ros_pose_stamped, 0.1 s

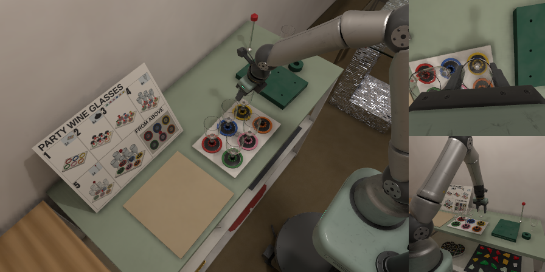R 583 -61 129, 27 -3 -96, -11 -99 0, 54. Camera 232 568 976, 35 -40 -85, -76 -65 -1
pose: {position: {x: 0.5830, y: -0.0613, z: 0.1289}, orientation: {x: 0.989, y: -0.055, z: 0.139, w: 0.008}}
gripper: {position: 0.0536}

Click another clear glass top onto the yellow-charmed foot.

pose: {position: {x: 0.5831, y: -0.0614, z: 0.1267}, orientation: {x: 0.989, y: -0.055, z: 0.139, w: 0.008}}
gripper: {position: 0.0707}
